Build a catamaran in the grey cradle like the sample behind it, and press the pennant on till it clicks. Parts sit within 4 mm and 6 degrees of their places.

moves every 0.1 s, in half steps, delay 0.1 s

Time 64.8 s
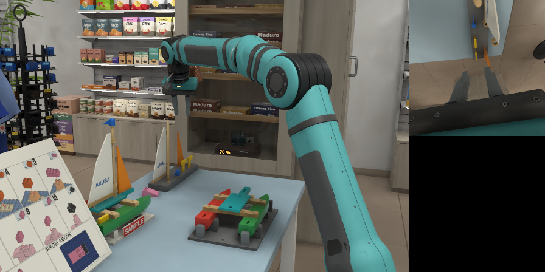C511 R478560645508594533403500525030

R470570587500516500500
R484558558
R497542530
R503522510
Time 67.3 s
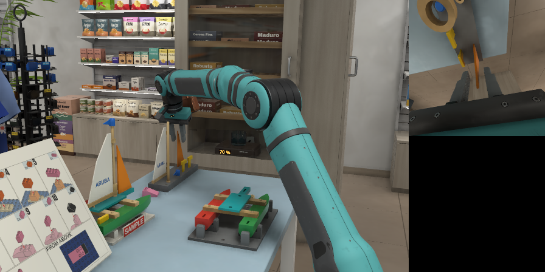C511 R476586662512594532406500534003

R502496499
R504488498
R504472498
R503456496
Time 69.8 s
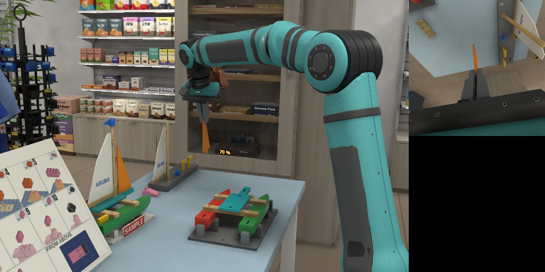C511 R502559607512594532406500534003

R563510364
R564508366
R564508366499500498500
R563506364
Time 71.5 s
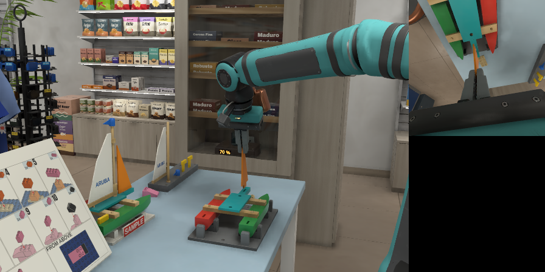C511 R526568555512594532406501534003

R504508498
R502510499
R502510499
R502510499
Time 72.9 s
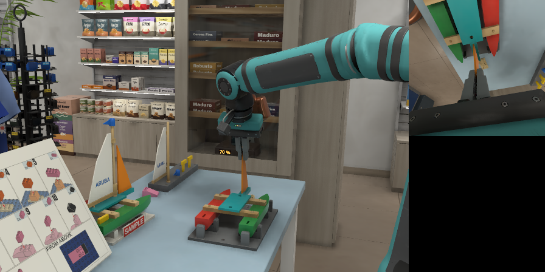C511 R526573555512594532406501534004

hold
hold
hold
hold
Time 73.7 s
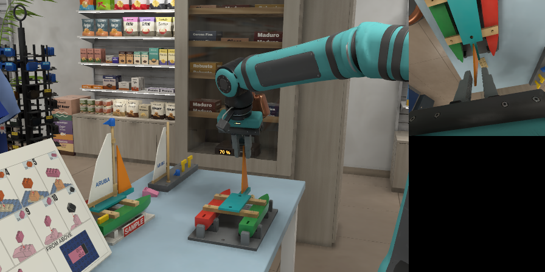C511 R525567554513594532406501534020

R470398502508498498500
R451388527515496494500
R431402558523494493500
R413428581529494492514
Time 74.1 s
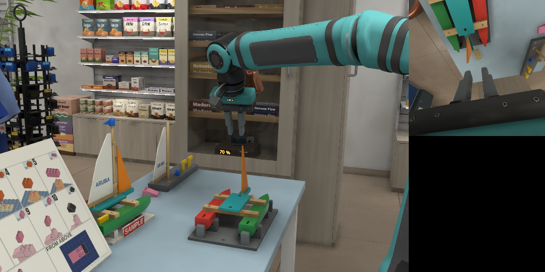C511 R516549560515590541405501532022

R400464593533492490500
R391492598536492490500
R389514598536490492500
R389526597536490492500
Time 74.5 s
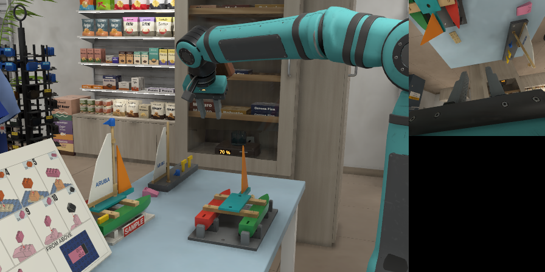C511 R497548577517578560404501527034

R390534594536490492500
R389538593536490492500
R389546588533490493500
R395552583529492495500
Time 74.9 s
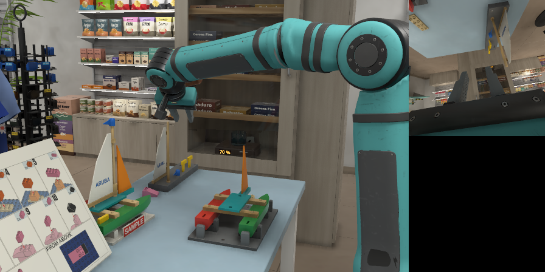C511 R477555593518564575403501522034

R419556576521494497500
R447554570513496500500
R478542555
R496528539
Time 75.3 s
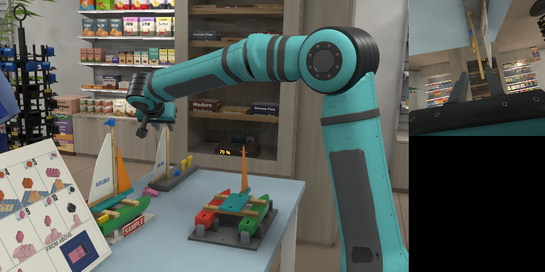C511 R468564604517558580402500521034

R503512519
hold
hold
hold
R504506512
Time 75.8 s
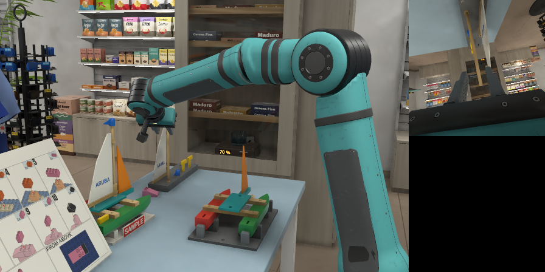C511 R468566607516558580402500520034

R506516524
R509528538
R510532544502500499500
R512530544
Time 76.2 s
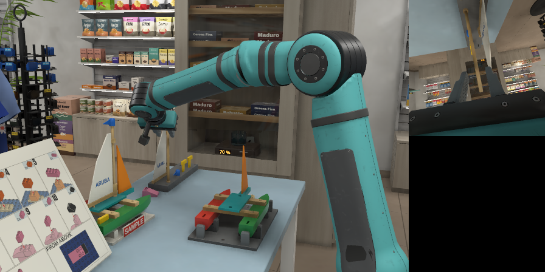C511 R469571614517557580402500520034

R509526538
R508512523
R505504509
hold
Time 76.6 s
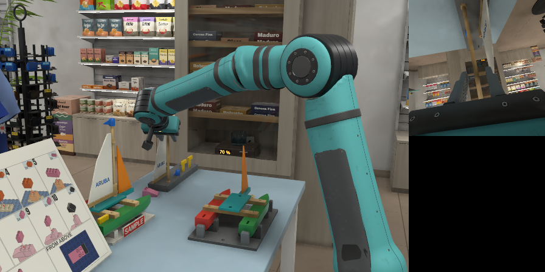C511 R470574618517557580402500520034

hold
R501498497500500500466
hold
hold
hold
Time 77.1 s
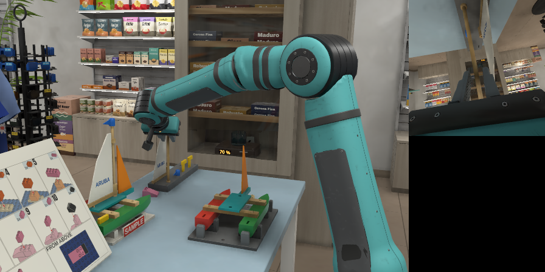C511 R470574618517557580402500520007

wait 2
R502490499
R502482499
R501470497
R501460497
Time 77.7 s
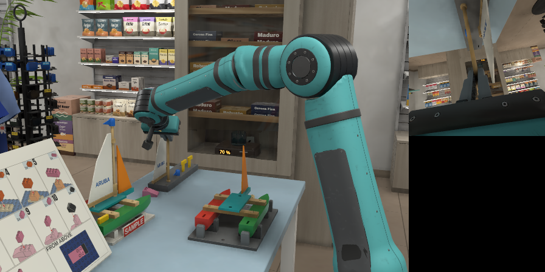C511 R470573619517557580402500520006

R501458497
R503460496
R503470496
hold
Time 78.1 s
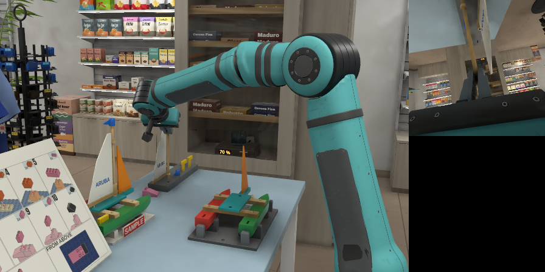C511 R470566618517557580402500520006

R502492499
hold
hold
hold
R505488493
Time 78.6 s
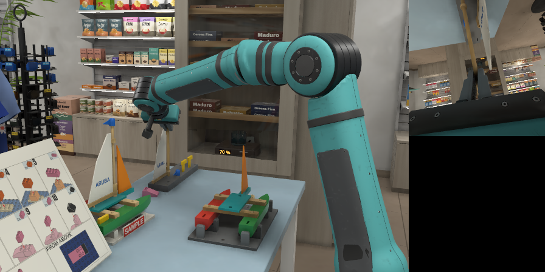C511 R470565618517557580402500520006

R512478484
R530472463
R549472439
R569474413
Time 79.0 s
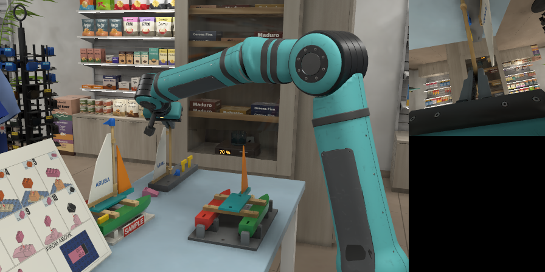C511 R475562613517557580402500520006

R584472394
R592474385
R594476384
R594478384
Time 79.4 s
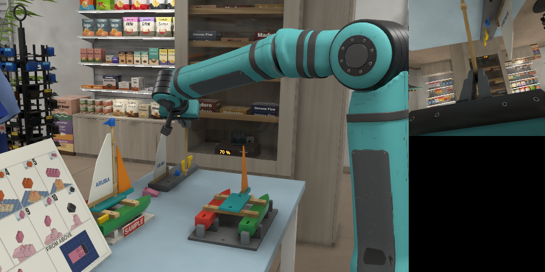C511 R490557594516557581402500520006

R594478384
R594478384
R594480384
R594482384
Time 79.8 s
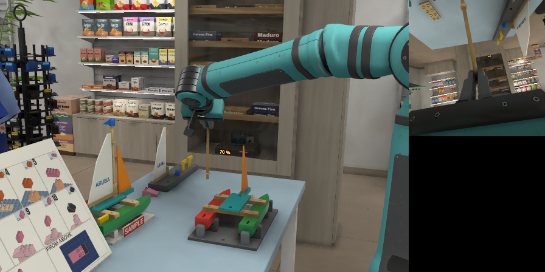C511 R508554571516557581402500520006

R593484385
R585492396
R571500412
R547512443
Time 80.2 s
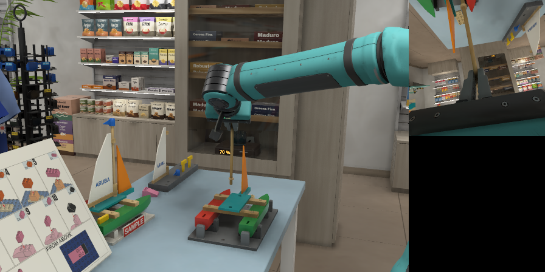C511 R523553553516557581402500520006

R525520471
R509518491
hold
R502500499
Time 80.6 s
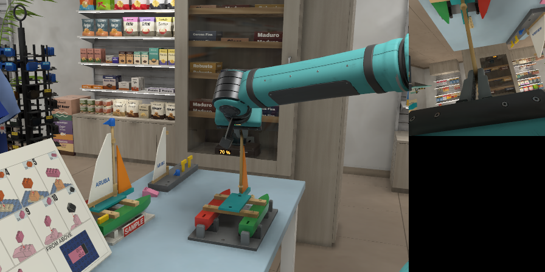C511 R524556551517557580402500520006

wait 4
R503498501
hold
hold
hold
R502500499
R502502499
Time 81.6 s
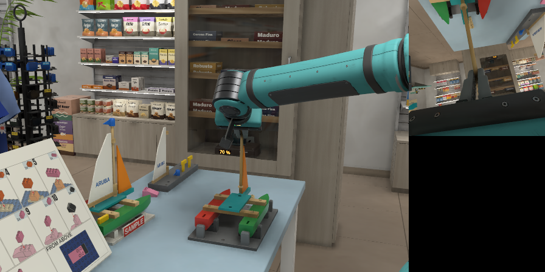C511 R524555551517557580402500520006

R500504500501498502500
R502506499
R502508499
R502510499500500500500
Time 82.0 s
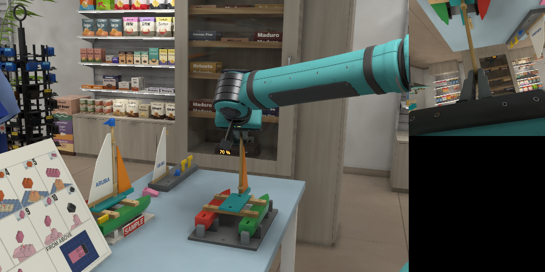C511 R524557551516557581402499519006

R502510499
R502510499
R502510499
R502512499
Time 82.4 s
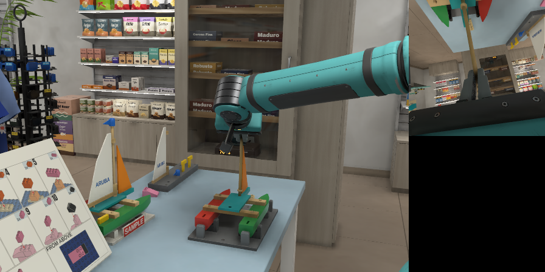C511 R524559551516557581402500519006

R502510499
R502510499
R502510499
hold
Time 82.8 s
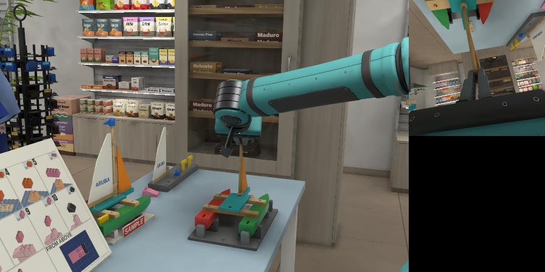C511 R524561551516557581402500519006

hold
hold
hold
hold
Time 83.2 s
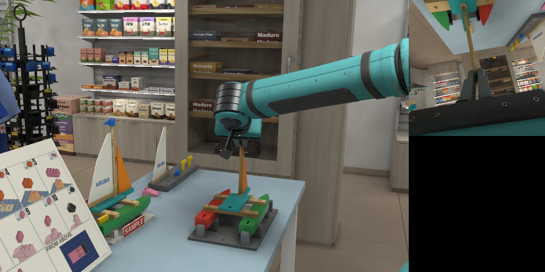C511 R524562551516557581402500519006

R502498499500500500518
hold
hold
hold
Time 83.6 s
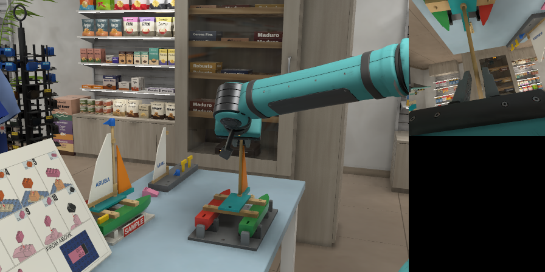C511 R524562551516557581402500519024

hold
hold
R501492488
R497480477
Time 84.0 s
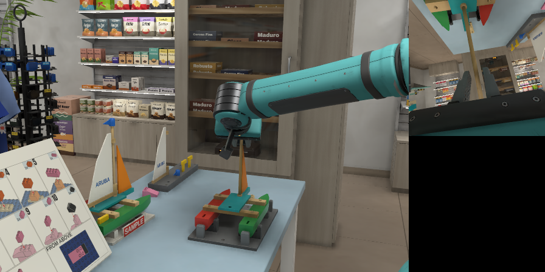C511 R524561551516557581402500520024

R490456460
R481430456
R469398476
R457378509500502500500
